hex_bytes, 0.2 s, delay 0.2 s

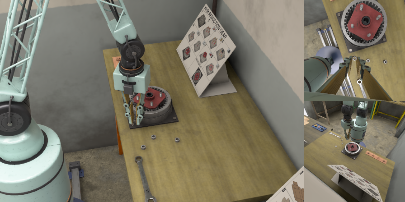R -80 1051 1124, 1 100 0, 97 -1 -24, 17. Camera 1938, -1 65 76, 100 1 0

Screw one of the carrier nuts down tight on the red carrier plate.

A0F82277F7FF8084C6EE1
